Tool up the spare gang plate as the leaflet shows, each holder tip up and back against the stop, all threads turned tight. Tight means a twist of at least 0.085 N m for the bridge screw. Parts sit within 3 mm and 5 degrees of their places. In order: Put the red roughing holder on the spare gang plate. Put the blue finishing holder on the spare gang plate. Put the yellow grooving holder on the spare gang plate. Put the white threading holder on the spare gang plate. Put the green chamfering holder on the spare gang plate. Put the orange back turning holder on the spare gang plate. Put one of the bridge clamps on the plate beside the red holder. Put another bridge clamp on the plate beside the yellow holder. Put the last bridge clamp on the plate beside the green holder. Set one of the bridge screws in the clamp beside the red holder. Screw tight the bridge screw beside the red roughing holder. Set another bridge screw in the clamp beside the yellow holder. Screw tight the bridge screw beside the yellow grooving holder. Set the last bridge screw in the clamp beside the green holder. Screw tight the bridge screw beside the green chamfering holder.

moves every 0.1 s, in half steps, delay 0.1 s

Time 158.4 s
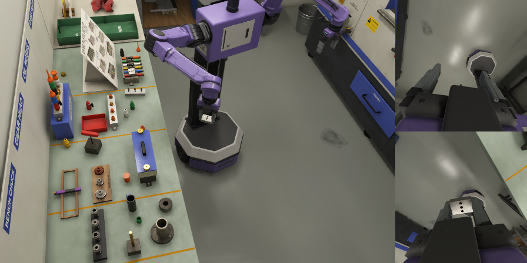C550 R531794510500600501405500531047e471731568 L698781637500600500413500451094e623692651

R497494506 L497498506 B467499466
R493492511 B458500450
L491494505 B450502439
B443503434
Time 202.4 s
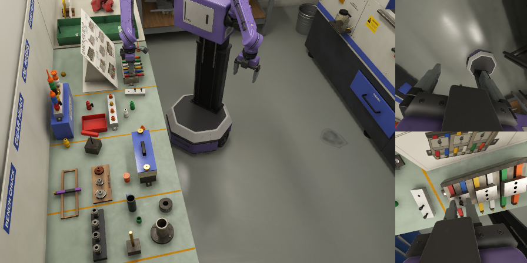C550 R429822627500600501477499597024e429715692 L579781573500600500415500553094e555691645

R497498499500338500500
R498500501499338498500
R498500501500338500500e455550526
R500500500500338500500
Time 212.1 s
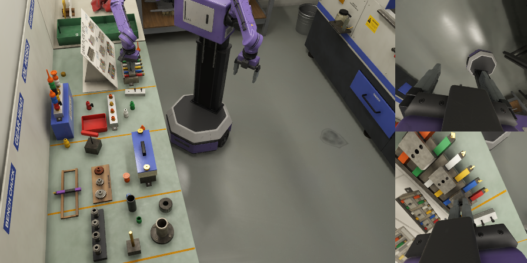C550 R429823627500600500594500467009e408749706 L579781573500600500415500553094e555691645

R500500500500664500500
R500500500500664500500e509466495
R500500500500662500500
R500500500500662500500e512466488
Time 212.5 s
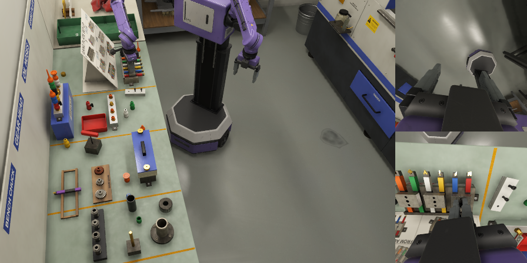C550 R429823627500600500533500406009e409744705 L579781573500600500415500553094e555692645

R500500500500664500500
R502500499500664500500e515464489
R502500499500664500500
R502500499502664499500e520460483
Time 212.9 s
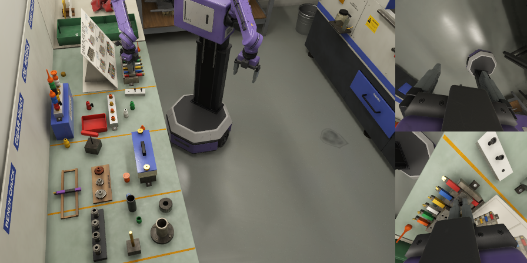C550 R429823627500600500447500415009e411738703 L579781573500600500415500553094e555691645

R502500499502664499500
R502500499500664500500e525458483
R500500500501662502500
R499500498500662500500e532456479
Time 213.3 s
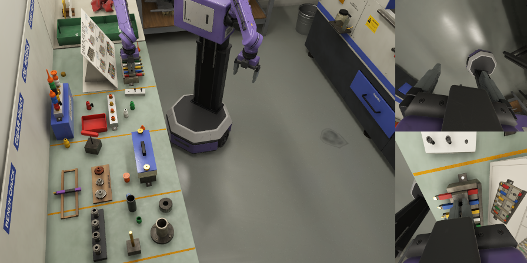C550 R429823627500600500401500489009e414731700 L579781573500600500415500553094e555691645

R499500498500662500500
R499500498500664500500e541452476
R499500498500664500500
R499500498501664502500e548456472
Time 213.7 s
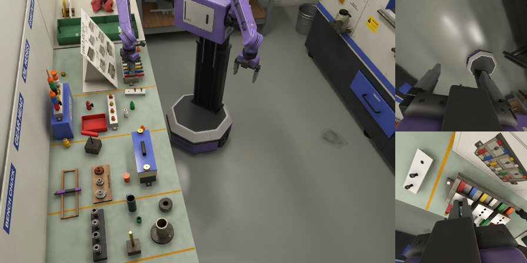C550 R429823627500600500429500570009e420723697 L579781573500600500415500553094e555691645

R499500498501664502500
R499500498501664502500
R499500498501662502500e561460469
R499500498501654502500
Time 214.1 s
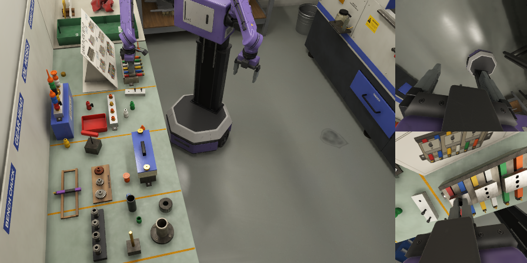C550 R429823627501600501511499599009e428716692 L579781573500600500415500553094e555691645

R499498498501614502500
hold
hold
hold
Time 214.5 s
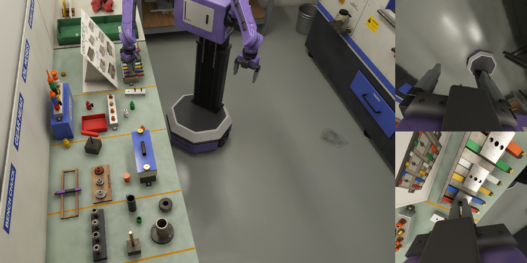C550 R429823627500600501565499576009e436712688 L579781572500600500415500553094e555691645

hold
hold
R500498500498450501515
R500496500497400499500e455520526
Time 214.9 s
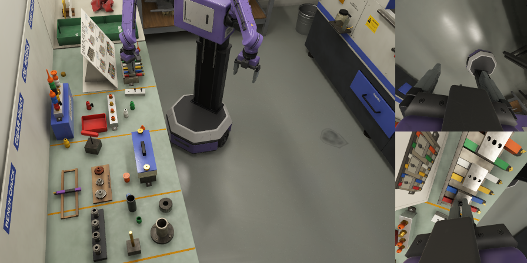C550 R429823627500600501566499575009e437712688 L579781573500600500415500553094e555691645

R500496500499360498500
R499496503500344500500e433538537
R498496501500340500500
R498498501500338500500e440546533
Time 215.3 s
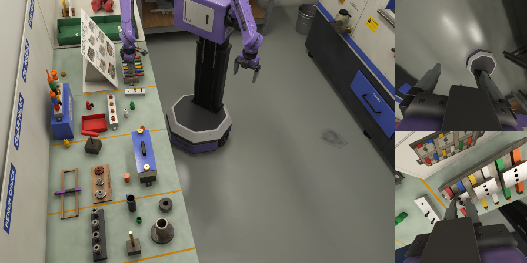C550 R429823627500600501499499600024e430715692 L579781572500600500415500553094e555691645

R500500500500338500500
R499500498500336500500e450552529
R500500500500336500500
R498500501500338500500
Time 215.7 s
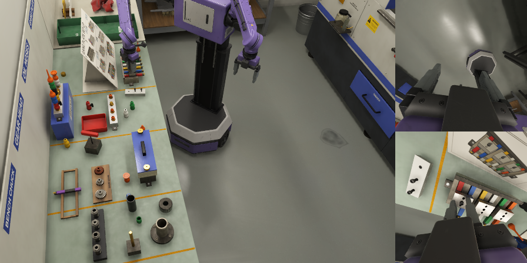C550 R430823627500600501421500562024e421722697 L579781572500600500415500553094e555691645

R498500501499338498500e465550523
R500500500499338498500
R500500500500336500500e470550520
R500500500500336500500
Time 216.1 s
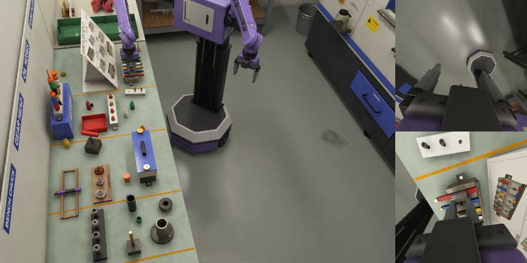C550 R429823627500600500403500477024e415730700 L579781573500600500415500553094e555692645

R500500500500336500500e477546516
R500500500500338500500
R500500500499338498500
R500500500499338498500e485540511
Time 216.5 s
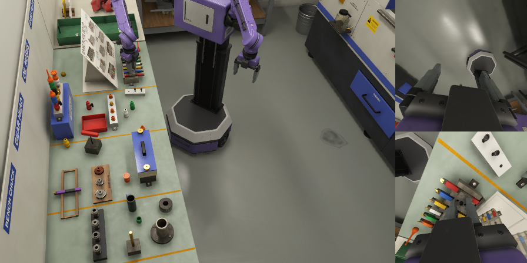C550 R429823627500600500457500410024e411737703 L579781572500600500415500553094e555691645

R500500500499336498500
R500500500500336500500e487542510
R498500501498336501500
R500500500500338500500
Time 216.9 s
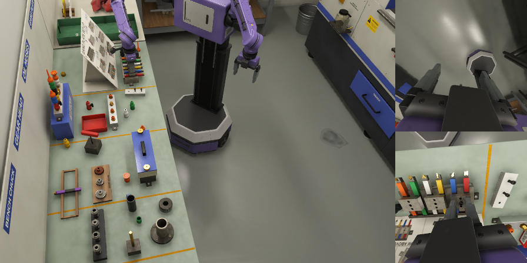C550 R429823627500600501544500410024e409743704 L579781572500600500415500553094e555691645

R500502500500338500500e492536507
R500502500499338498500
R500504500499336498500
R500504500499344498500e496530505
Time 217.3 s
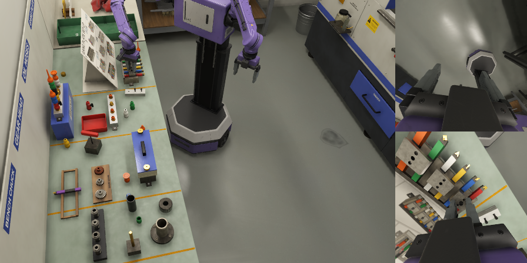C550 R429823627500600501598500478024e408749705 L579781572500600500415500553094e555691645

R500502500500386500500
R500502500500434500500
hold
hold
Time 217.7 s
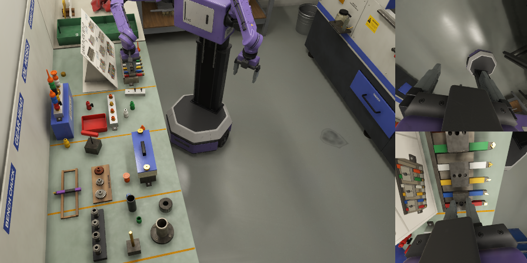C550 R429823627500600501593500537024e407753706 L579781572500600500415500553094e555692645

hold
hold
hold
R500500500500550500476
R500500500500600500500e502482499
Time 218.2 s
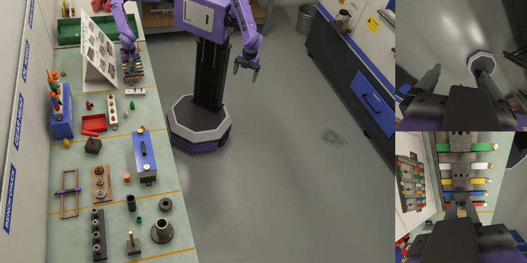C550 R429823627500600501592500538024e407753706 L579781572500600500415500553094e555692645

R500500500500640500500
R500500500500656500500e503474498
R500500500501662502500
R500500500501664502500e506470494
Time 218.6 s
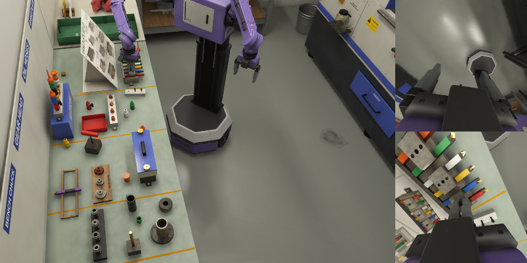C550 R429824627501600500595499467008e408750706 L579781573500600500415500553094e555691645

R500500500501664502500
R500500500501664502500e508470493
R500500500501664502500
R500500500500664500500
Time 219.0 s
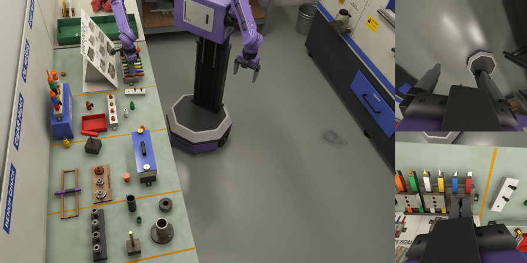C550 R429824627500600500533500406008e409744705 L579781573500600500415500553094e555691645

R500500500500662500500e513462490
R500500500500662500500
R500500500500662500500e516462488
R502500499500664500500
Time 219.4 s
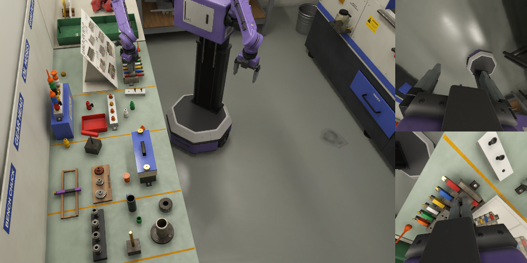C550 R429824627500600500447500415008e411739703 L579781573500600500415500553094e555691645

R502500499500664500500e521460485
R502500499500664500500
R500500500500664500500e527458482
R499500498502664499500
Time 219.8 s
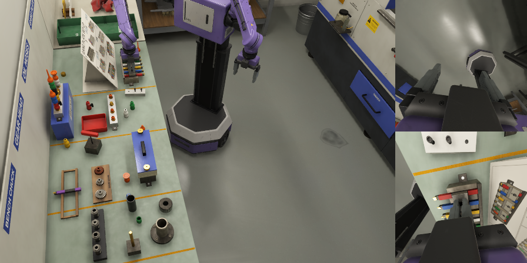C550 R429824627500600500401500488008e414732701 L578781573500600500415500553094e555691645

R499500498502664499500e535454477
R499500498501664502500e539454475
R499500498501662502500
R499500498501662502500
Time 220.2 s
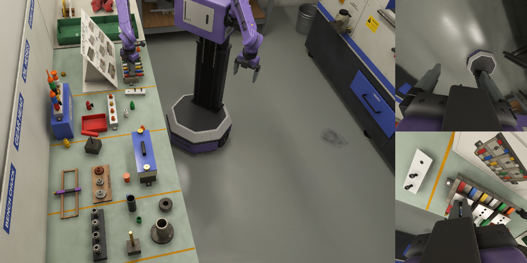C550 R429824627500600500429500571008e419725697 L579781573500600500415500553094e555691645

R499500498501662502500e553452471
R499500498501664502500
R500500500501664502500e559460470
R500498500501656502500
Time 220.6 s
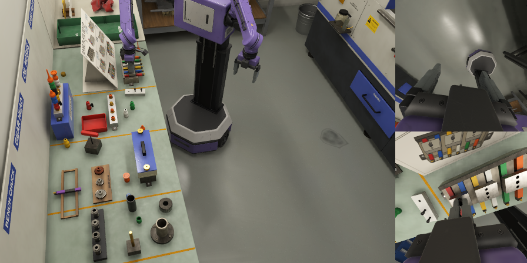C550 R429824627501600501511499599008e427717693 L579781573500600500415500553094e555691645

R499498498499614503500
hold
R500498500498526501500
hold
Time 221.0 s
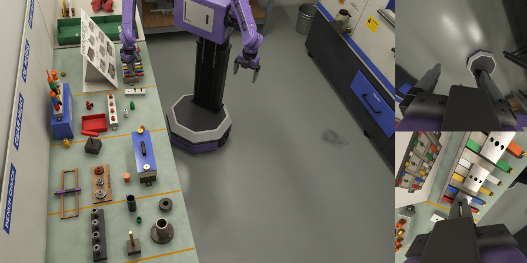C550 R429824627500600501565499576008e435712688 L579781572500600500415500553094e555692645

R500498500500502500500
hold
hold
hold
R500498500500450500516e475510512
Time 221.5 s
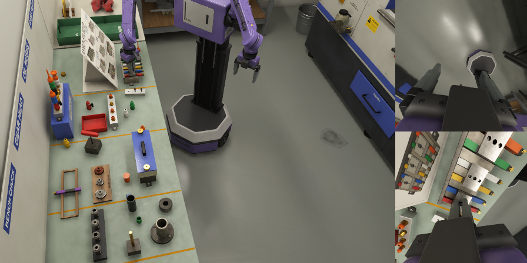C550 R429824627500600500566500575008e436712688 L579781572500600500415500553094e555692645

R500496500500400500500
R500494500500360500500e440532533
R498496501500344500500
R498498501499340498500
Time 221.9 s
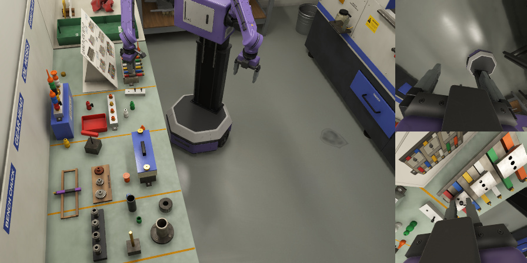C550 R430823627500600501521499598024e431714691 L579781572500600500415500553094e555691645

R498498501499338498500e445546532
R500500500500338500500
R500500500500336500500e452552528
R500500500500336500500
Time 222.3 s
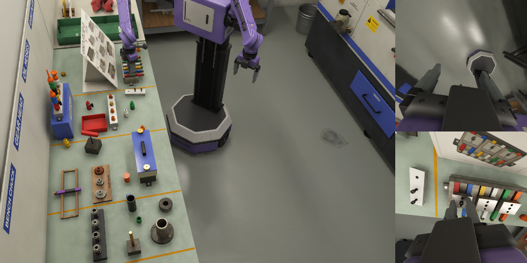C550 R429823627500600500437500578024e422721696 L579781572500600500415500553094e555691645

R498500501500338500500e459554524
R497500499500338500500
R497500499500338500500
R499500498500338500500e473546518
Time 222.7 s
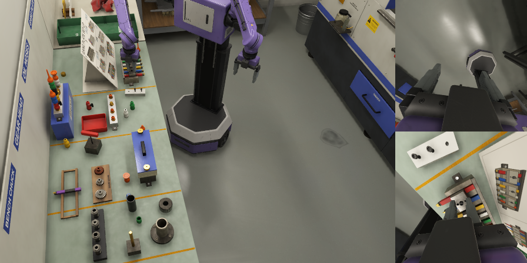C550 R429823627500600500400500499024e415729700 L579781572500600500415500553094e555691645

R500500500500336500500
R501500502499336498500e478546518
R500500500499336498500
R500500500500338500500e483542515
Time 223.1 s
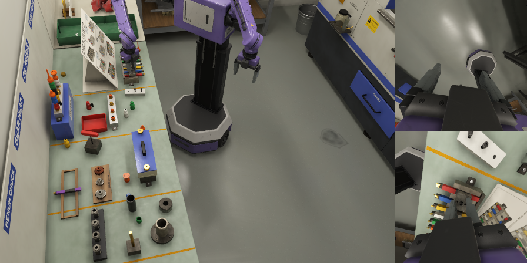C550 R429823627500600500438500421024e412736702 L579781572500600500415500553094e555691645

R500500500500338500500
R500500500500338500500
R500500500500336500500e489538509
R500500500499336498500
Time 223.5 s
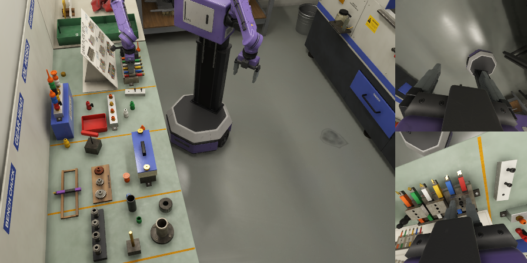C550 R429823627500600500523500403024e409742704 L579781572500600500415500553094e555691645

R500500500499336498500
R500500500499336498500e492536510
R500502500499338498500
R501504502500338500500
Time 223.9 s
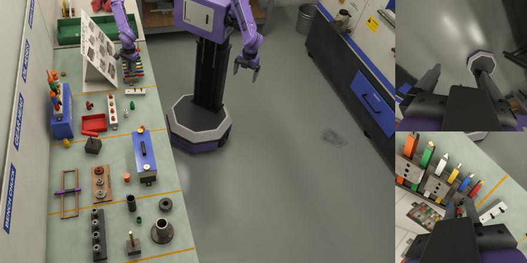C550 R429823627501600500590500457024e408748705 L579781572500600500415500553094e555691645

R500504500498346501500e496530505
R500504500498386501500
R500502500500434500500
hold
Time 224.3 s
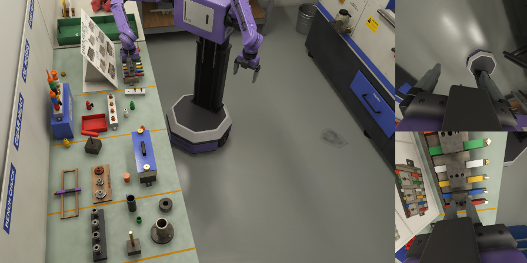C550 R429824627500600500595500532024e407753706 L579781572500600500415500553094e555691645

hold
hold
hold
R500500500500550500476
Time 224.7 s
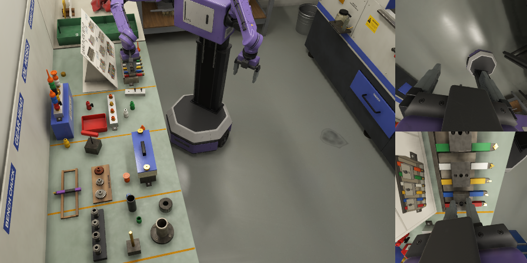C550 R429824627500600501592500539024e407753706 L579781572500600500415500553094e555692645

R500500500500600500500e502482499
R500500500500640500500
R500498500500656500500e503474498
R500498500500660500500
